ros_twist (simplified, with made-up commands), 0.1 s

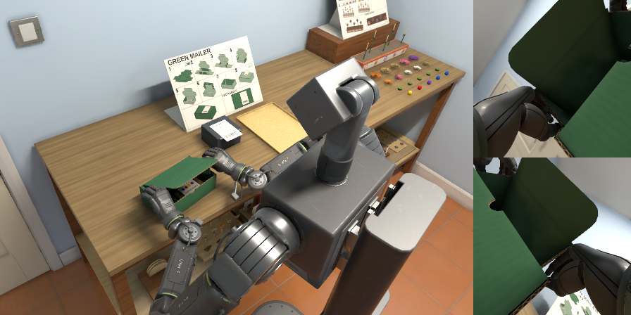R 537 -113 883, 89 5 -45, 41 31 85, 2, tips 13 34 103, 17 50 106, 4 48 105, -11 51 103, -23 52 92. L 533 121 894, 89 0 -46, -45 21 -87, 9, tips 13 -28 104, 17 -49 106, 3 -50 105, -10 -51 102, -23 -52 92. Base. Camera -147 551 1770, 47 -57 -67, -74 -67 5

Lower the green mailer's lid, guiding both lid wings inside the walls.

right_twist: {linear: {x: 0.010, y: -0.030, z: 0.014}, angular: {x: 0.00, y: 0.00, z: 0.00}}
right_gripper: {position: 0.009}
right_thumb: {thumb_x: 0.000, thumb_y: 0.000, thumb_z: 0.000}
right_index: {index_x: 0.000, index_y: 0.000, index_z: 0.000}
right_middle: {middle_x: 0.000, middle_y: 0.000, middle_z: 0.000}
right_ring: {ring_x: 0.000, ring_y: 0.000, ring_z: 0.000}
right_little: {little_x: 0.000, little_y: 0.000, little_z: 0.000}
left_twist: {linear: {x: -0.017, y: 0.015, z: -0.045}, angular: {x: 0.45, y: -0.13, z: -0.25}}
left_gripper: {position: 0.008}
left_thumb: {thumb_x: 0.000, thumb_y: 0.000, thumb_z: 0.000}
left_index: {index_x: 0.000, index_y: 0.000, index_z: 0.000}
left_middle: {middle_x: 0.000, middle_y: 0.000, middle_z: 0.000}
left_ring: {ring_x: 0.000, ring_y: 0.000, ring_z: 0.000}
left_little: {little_x: 0.000, little_y: 0.000, little_z: 0.000}
cmd_vel: {linear: {x: 0.000, y: 0.000}, angular: {z: 0.00}}
